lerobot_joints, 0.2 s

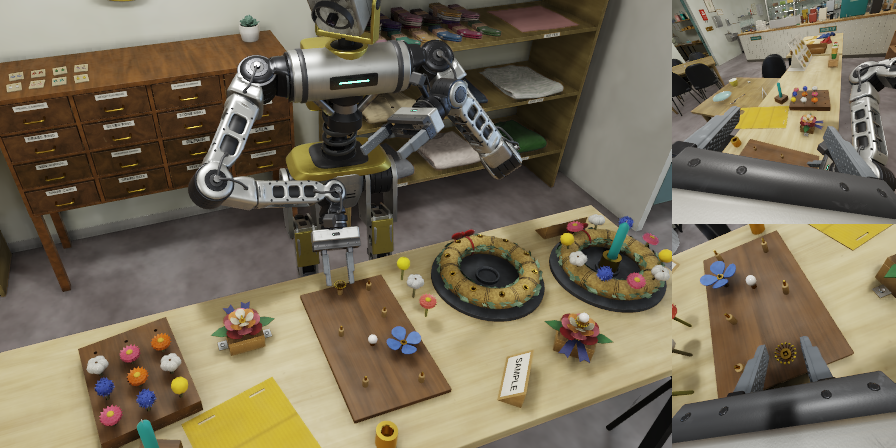R joints 62 32 -111 122 5 -90 -69, 395 -105 56, 72 -6 -69, -9 -100 0, 42. L joints 44 27 -31 138 -124 69 -7, 387 -12 391, 47 -83 -29, -86 -36 -37, 110. Torso joints 465. Base. Camera 1310 -348 975, -76 19 -62, 24 97 0
{"right_j1.pos": 61.5, "right_j2.pos": 32.3, "right_j3.pos": -110.8, "right_j4.pos": 121.6, "right_j5.pos": 4.9, "right_j6.pos": -89.9, "right_j7.pos": -69.4, "right_grip.pos": 39, "left_j1.pos": 43.9, "left_j2.pos": 27.0, "left_j3.pos": -31.2, "left_j4.pos": 137.5, "left_j5.pos": -124.3, "left_j6.pos": 69.5, "left_j7.pos": -6.7, "left_grip.pos": 100, "t1.pos": 465.1, "forward.pos": 0.0, "left.pos": 0.0, "turn_left.pos": 0.0}

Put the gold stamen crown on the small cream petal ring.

{"right_j1.pos": 60.9, "right_j2.pos": 32.1, "right_j3.pos": -111.2, "right_j4.pos": 120.6, "right_j5.pos": 4.3, "right_j6.pos": -89.2, "right_j7.pos": -69.1, "right_grip.pos": 39, "left_j1.pos": 43.9, "left_j2.pos": 27.0, "left_j3.pos": -31.2, "left_j4.pos": 137.5, "left_j5.pos": -124.3, "left_j6.pos": 69.4, "left_j7.pos": -6.7, "left_grip.pos": 100, "t1.pos": 465.2, "forward.pos": 0.1, "left.pos": 0.0, "turn_left.pos": 0.0}
